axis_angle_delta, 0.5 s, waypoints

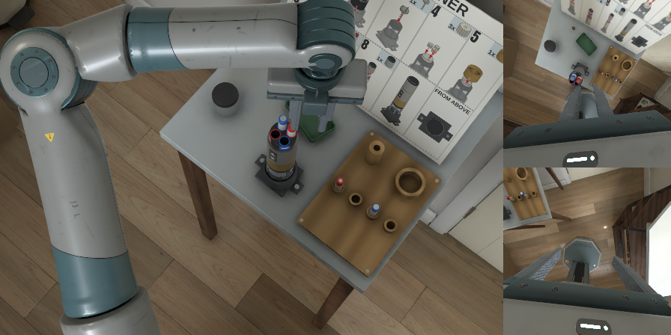R 398 -21 330, 0 0 -100, 0 -100 0, 128. L 482 445 280, 0 0 -100, 83 -56 0, 30. Camera 202 125 1253, 16 29 -94, 87 -50 -1

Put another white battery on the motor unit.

right position: 0.0 0.0 0.0; rotation: 0.84 -0.54 0.02 0.1
left position: 3.8 -3.9 -11.3; rotation: 0.00 0.00 -1.00 36.7
